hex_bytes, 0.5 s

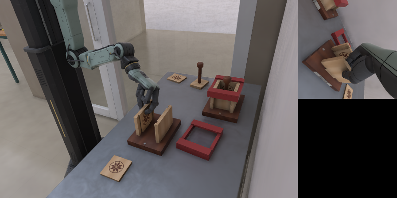R -60 523 729, -20 88 -44, 89 -3 -46, 8, tips 20 41 148, 30 68 150, 7 69 149, -14 52 67. Base. Camera 635, -5 54 84, 100 9 0

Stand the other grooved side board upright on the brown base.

8567E98D87FB83E7FBFFF7E77FA804800800800800800800800800800800800800
